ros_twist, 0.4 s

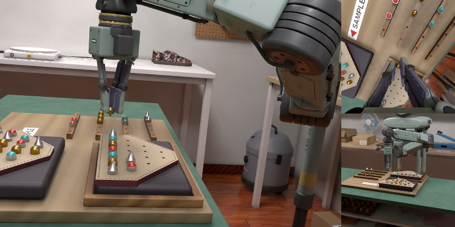R 668 45 109, 1 -1 -100, -89 -46 0, 11. Camera 671 789 258, -16 -96 -21, -99 15 9

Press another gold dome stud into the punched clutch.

twist: {linear: {x: -0.047, y: 0.212, z: -0.001}, angular: {x: 0.00, y: 0.00, z: 0.00}}
gripper: {position: 0.000}
